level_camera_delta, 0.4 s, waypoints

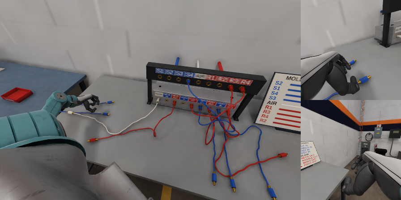R 588 384 -142, 29 70 65, 95 -25 -16, 17, tips 17 24 106, 17 69 108, 6 43 74. L -327 561 551, 48 88 2, -9 8 -99, 14, tips 17 -26 107, 17 -67 107, 6 -43 74. Base. Head 42 42. Camera 1449, 0 67 74, 100 0 0

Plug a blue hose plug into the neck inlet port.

R500500500500500500499t500500500i500501500m500500500 L507530500500502500499t500500500i500500500m500500500
